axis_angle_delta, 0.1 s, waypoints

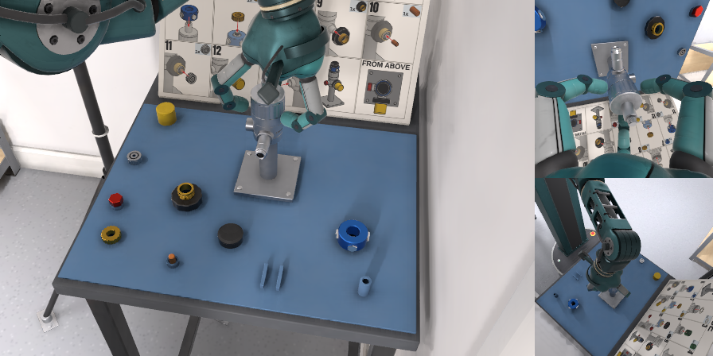R 557 -224 137, 11 22 -97, 48 84 25, 51, tips 0 -34 138, 30 17 139, -29 17 139. Base. Camera 14 -358 613, 65 16 -74, 23 -97 -1

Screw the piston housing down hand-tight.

position: -0.1 0.1 0.0; rotation: -0.01 -0.02 1.00 24.8; gripper: 5.2; thumb: 0.0 0.0 0.0; index: 0.0 0.0 -0.1; middle: 0.0 0.0 0.0
base: 0.0 0.0 0.0
